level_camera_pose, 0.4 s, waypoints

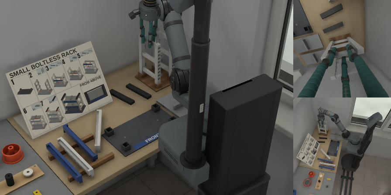R -4 1074 1866, -4 100 5, -93 -6 36, 40. Base. Camera 1311, -1 60 80, 100 1 0
R499769717496600505407494536040 B500500500

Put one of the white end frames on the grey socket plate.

R499769717495600506407493536040
